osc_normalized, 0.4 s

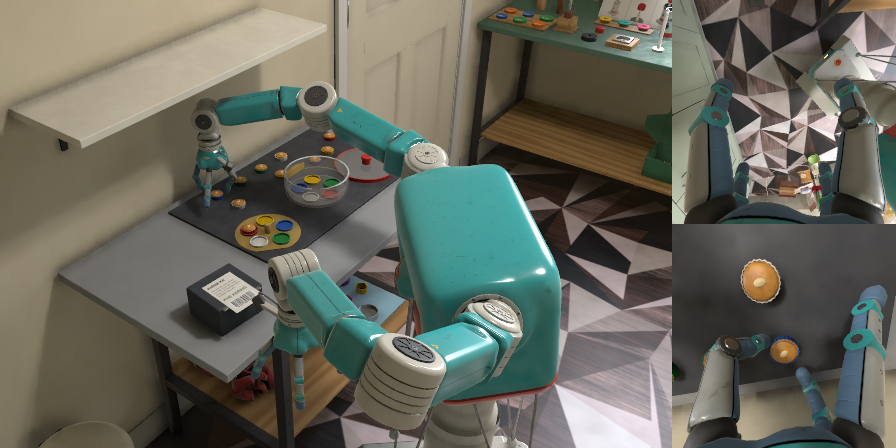R 569 -552 37, -1 -1 -100, 98 -18 -1, 45, tips 0 -29 123, 92 0 112, 0 29 123, -96 0 108. L 372 227 146, 1 0 -100, 0 -100 0, 126, tips 0 73 123, 73 0 123, 0 -73 123, -73 0 123. Base. Camera 370 1126 1081, -6 -82 -57, -100 7 0

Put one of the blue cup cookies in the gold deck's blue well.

[-0.001, -0.004, -0.077, 0.005, -0.010, -0.002, 0.71, 0.000, 0.056, 0.000, 0.000, 0.000, 0.000, 0.000, -0.055, 0.001, 0.000, 0.000, 0.000, 0.000, 0.000, 0.000, 0.000, 0.000, 0.000, -1.00, 0.000, 0.000, 0.000, 0.000, 0.000, 0.000, 0.000, 0.000, 0.000, 0.000, 0.000, 0.000, 0.000, 0.000, 0.000]
